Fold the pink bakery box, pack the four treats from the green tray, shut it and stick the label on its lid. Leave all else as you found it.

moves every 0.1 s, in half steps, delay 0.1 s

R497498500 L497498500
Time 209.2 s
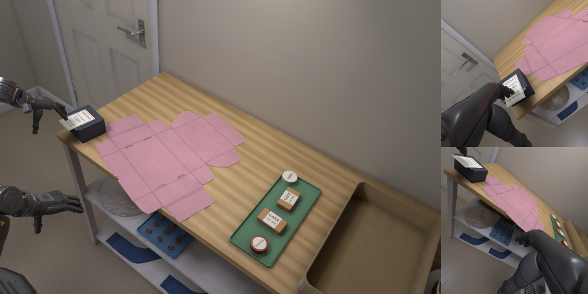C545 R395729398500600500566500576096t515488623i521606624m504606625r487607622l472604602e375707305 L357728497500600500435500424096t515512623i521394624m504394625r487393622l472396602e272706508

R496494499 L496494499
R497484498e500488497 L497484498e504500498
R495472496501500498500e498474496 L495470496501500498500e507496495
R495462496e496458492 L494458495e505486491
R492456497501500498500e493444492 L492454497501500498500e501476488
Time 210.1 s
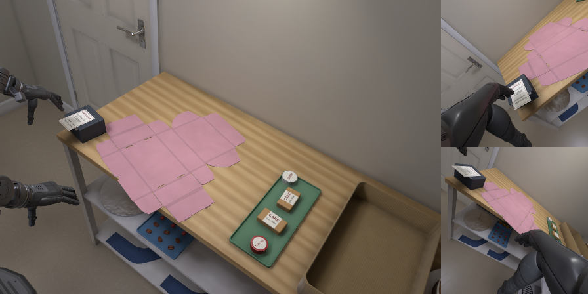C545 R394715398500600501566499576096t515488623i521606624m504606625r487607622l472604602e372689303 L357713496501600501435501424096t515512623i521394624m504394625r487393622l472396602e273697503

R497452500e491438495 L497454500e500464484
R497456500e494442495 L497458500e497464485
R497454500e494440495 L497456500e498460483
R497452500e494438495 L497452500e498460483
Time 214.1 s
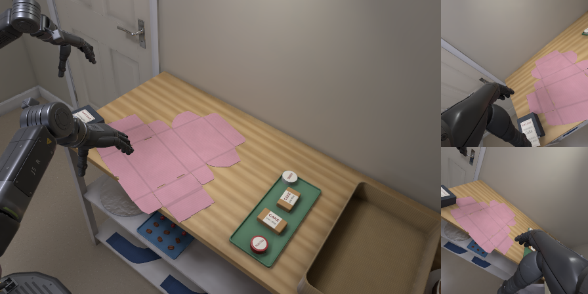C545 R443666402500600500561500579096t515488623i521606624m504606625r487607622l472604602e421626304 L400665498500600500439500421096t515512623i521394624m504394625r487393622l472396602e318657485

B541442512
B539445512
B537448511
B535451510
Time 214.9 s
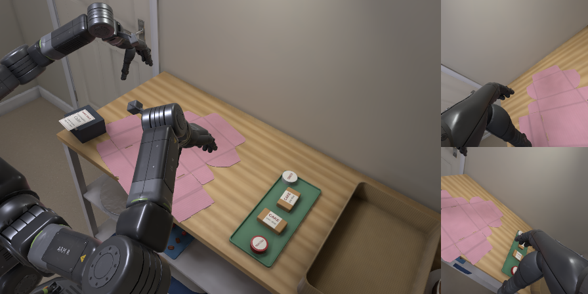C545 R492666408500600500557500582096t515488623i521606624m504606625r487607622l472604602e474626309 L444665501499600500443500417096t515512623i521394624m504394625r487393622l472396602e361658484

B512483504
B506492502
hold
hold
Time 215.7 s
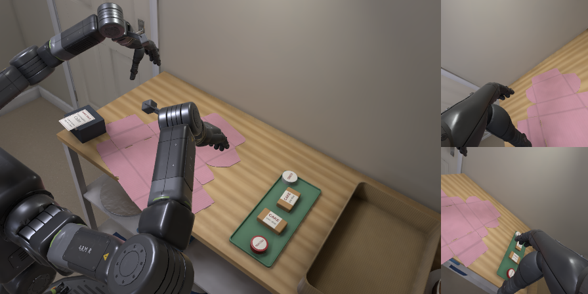C545 R496666409500600500556500583096t515488623i521606624m504606625r487607622l472604602e480626310 L447665502500600500444500417096t515512623i521394624m504394625r487393622l472396602e366657484

hold
hold
hold
hold
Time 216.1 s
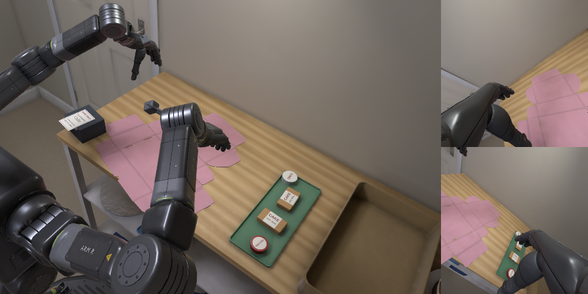C545 R496666409500600500556500583096t515488623i521606624m504606625r487607622l472604602e480626310 L447665502500600500444500417096t515512623i521394624m504394625r487393622l472396602e366657484

hold
E505510
E516535
E529566
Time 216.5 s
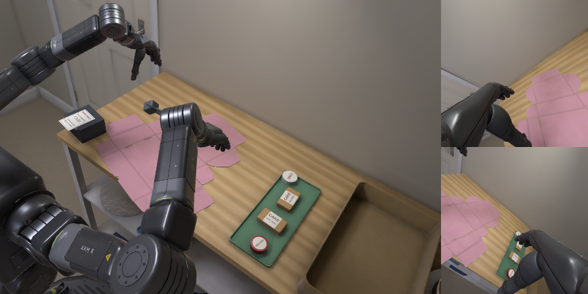C545 R496666409500600500556500583096t515488623i521606624m504606625r487607622l472604602e480626310 L447665502500600500444500417096t515512623i521394624m504394625r487393622l472396602e366657484

E539588
E540589
E530568
hold
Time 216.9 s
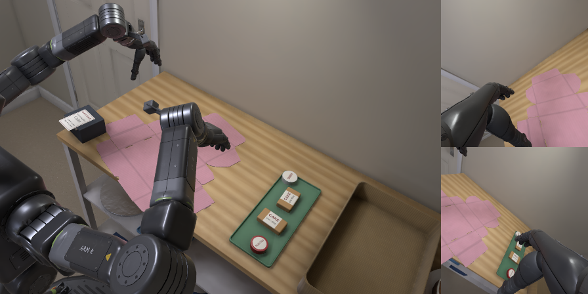C545 R496666409500600500556500583096t515488623i521606624m504606625r487607622l472604602e480626310 L447665502500600500444500417096t515512623i521394624m504394625r487393622l472396602e366657484

hold
hold
hold
hold
hold
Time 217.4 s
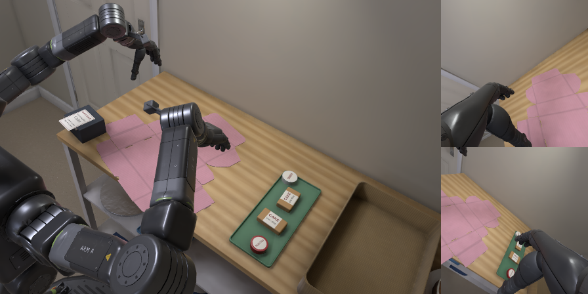C545 R496666409500600500556500583096t515488623i521606624m504606625r487607622l472604602e480626310 L447665502500600500444500417096t515512623i521394624m504394625r487393622l472396602e366657484

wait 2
Li501500500r500511501l500502501
Li502500500m501500500r500542494l502524507
Li502500500m502500500r502564467l506554496
Lr503552448l507562468
Lr502524453l504539454
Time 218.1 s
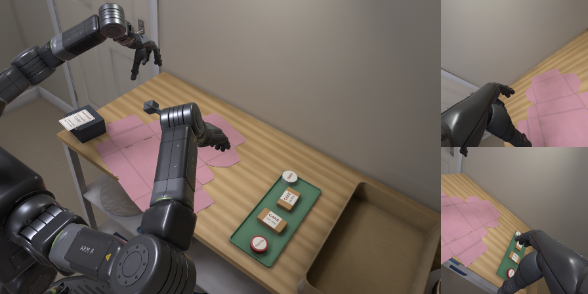C545 R496666409500600500556500583096t515488623i521606624m504606625r487607622l472604602e480626310 L447665502500600500444500417096t515512623i523394624m506394625r489457592l477449599e366657484

Li501500500
Ll500499484
Lr500500498
R498528518497500502500t500506501i500494501m500494500r500494500l500496502 L482526517501508504500r500500498l501501497e474506512
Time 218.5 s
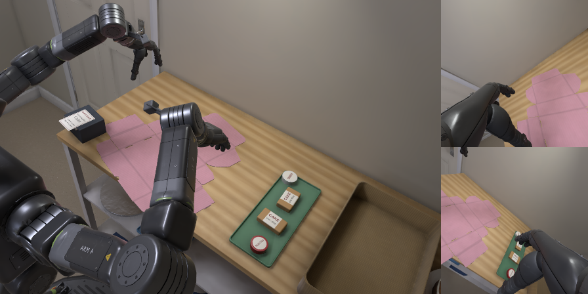C545 R496666409500600500556500583096t515488623i521606624m504606625r487607622l472604602e480626310 L447665502500600500444500417096t515512623i524395624m506394625r490460567l478461562e366657484

R498574547493502504500t500511501i500489501m500488500r500488500l500491504 L460572541502520511500l501500498e446530527
R494614571488502508500t500511501i500488501m500488500r500488500 L442612565503530515500e425558535
R492626582488502508500t500512500i500488500m500488500r500488500 L438626573504536517500e425566531
R495626583488504508500t500503500i500499500m500499500r500494500l501495502 L437624571502536518500e437574520
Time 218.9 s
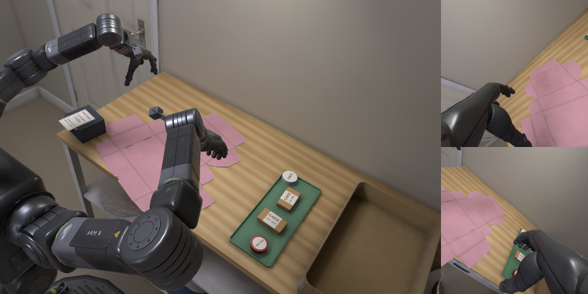C545 R496684420495600494557508582077t515500624i521592626m504593625r488593622l472596606e483620325 L438683512491600503431496428096t515512623i524395624m506394625r490460566l479461560e353666489

R499626578488504508500t500513501i500494501m500497500r500494500l501494503 L439622567502534518500
R499624575490504507500t500503500i500498500m500497500r500498500l500493503e542534628 L440620561504534517500
R497626574491502508500t500504500m500495500r500496500e551568620 L438620563505534518500
R500624572491504508500i500499499m500495500r500498500e549584609 L441620563504534517500
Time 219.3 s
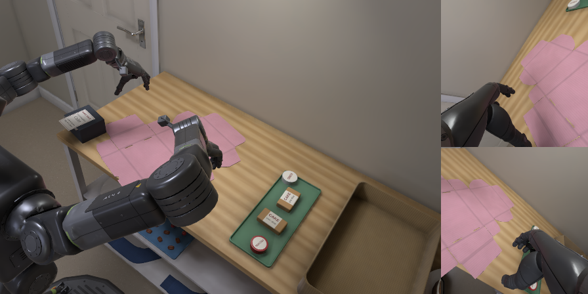C545 R495709435490598485558518580066t515508625i521588626m504589625r488588622l472588609e491624350 L426707526480598509417488446096t515512623i524395624m506394625r490460566l479461560e342679492

R507618568493502507500t500503500m500499500e531574604 L452618561503530515500
R512610557495502503500t501518499i500491500m500495500e516564593 L468614553502524511500
R518600546498502501500t500500499i500498500m500499500 L490608543503516508500
R525592534500502500500t500496500m500499500 L510598534502508503500
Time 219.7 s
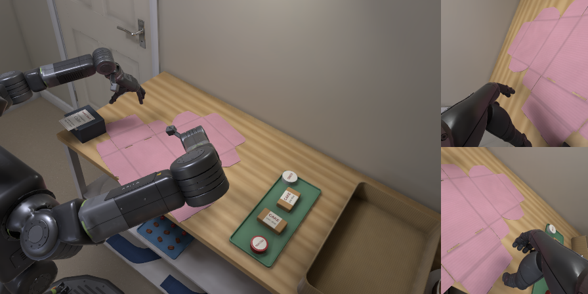C545 R497732446486597480558524578051t516518624i521582626m504585625r488586622l472588609e495637368 L420730537474596514410481460096t515512623i524395624m506394625r490460566l479461560e340688490

R529588526 L525592527
R524566518 L524568518
R513532508 L513534508
hold
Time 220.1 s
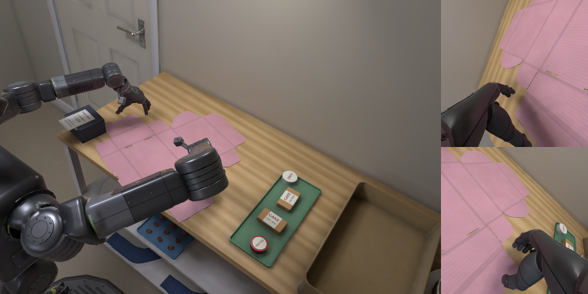C545 R502745450485597480558525578062t515508625i521585625m504585625r488586622l472588609e496646376 L424744542473595514410480461096t515512623i524395624m506394625r490460566l479461560e347693488

R496496498
hold
hold
hold
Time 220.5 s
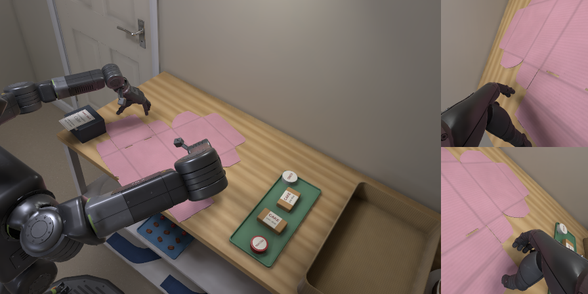C545 R502745450486597481558524578062t515508625i521585625m504585625r488586622l472588609e496646376 L423744542473595515410481461096t515512623i524395624m506394625r490460566l479461560e346693488

L501496497
R499496498
hold
hold
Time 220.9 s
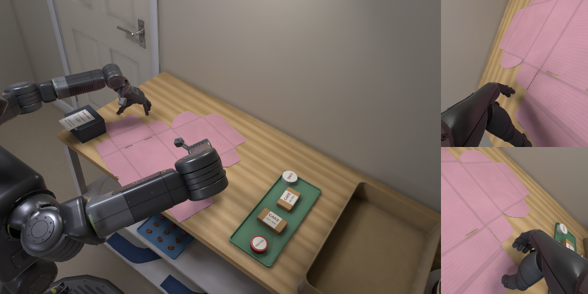C545 R502745450486597481558524578062t515508625i521585625m504585625r488586622l472588609e496645376 L424744541473595515410481461096t515512623i524395624m506394625r490460566l479461560e346693488

hold
R497500499 L497500499
R496518501e495506518 L494520502
R494528502e491502526 L491540501
R494522499e493504522 L491536501
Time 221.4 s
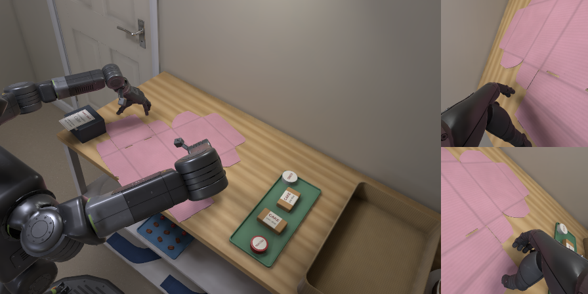C545 R502747450486597481558524578062t515508625i521585625m504585625r488586622l472588609e495646378 L423746542473595515410481461096t515512623i524395624m506394625r490460566l479461560e346694487

R496506501e495498511
hold
L498496497
hold
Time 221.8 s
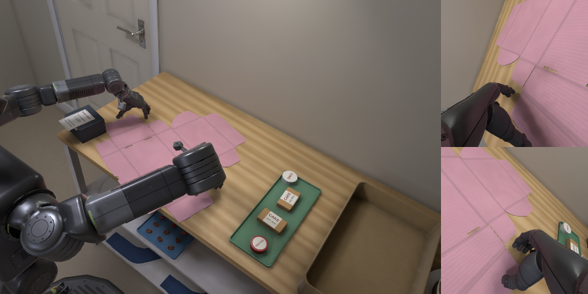C545 R501749450486597481558524578062t515508625i521585625m504585625r488586622l472588609e494646380 L423750542473595515410481461096t515512623i524395624m506394625r490460566l479461560e346695487

hold
hold
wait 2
R488442486e509482460
R483388471e512456425
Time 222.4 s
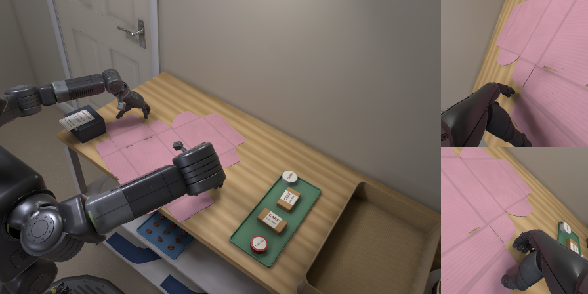C545 R501749450486597480558524578062t515508625i521585625m504585625r488586622l472588609e495645378 L423750542473595515410481461096t515512623i524395624m506394625r490460566l479461560e346695487

R491362439
R506378407
R519398384
R525414382
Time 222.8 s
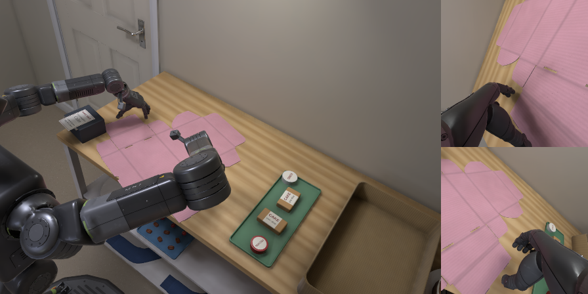C545 R500725438486597481558523578062t515508625i521585625m504585625r488586622l472588609e497635353 L422750542473595515410481461096t515512623i524395624m506394625r490460566l479461560e346695487

R518446418498498501500 L499498498
R506476462
hold
R497498502498500501500
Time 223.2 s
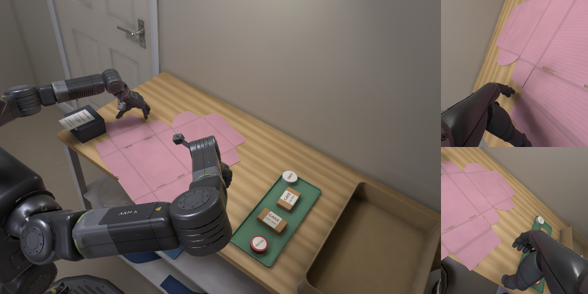C545 R504716424486597481558523578062t515508625i521585625m504585625r488586622l472588609e497635341 L422750541473595515410481461096t515512623i524395624m506394625r490460566l479461560e346695487

hold
hold
hold
R503496493500502500500
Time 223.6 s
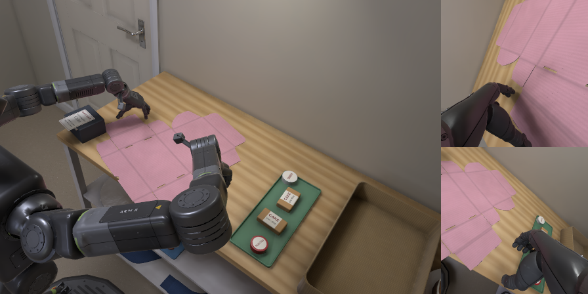C545 R503716425485597481558524578062t515508625i521585625m504585625r488586622l472588609e497635340 L422750542473595515410481461096t515512623i524395624m506394625r490460566l479461560e346695487

R511494491500506500500
R519490482502510499500
R527488475502514499500
R536486467503518501500e495502467
